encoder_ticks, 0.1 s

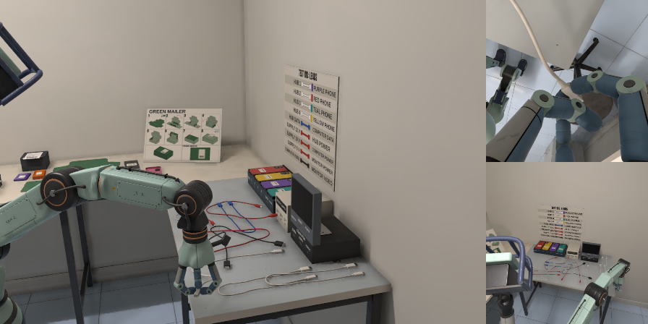R joints 32 40 44 7 85 64, 555 -324 69, 0 0 -100, -10 -100 0, 21, tips 0 29 102, 11 7 133, -13 1 133. Torso joints 74. Base. Camera 443 -1290 710, 22 93 -30, 97 -24 -2
2412,2507,2547,2128,3011,2771,21,0,29,102,11,7,133,-13,1,133,74,0,0,2048

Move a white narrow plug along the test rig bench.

2383,2532,2510,2128,3020,2673,6,0,29,102,0,2,127,-2,3,127,74,0,0,2048
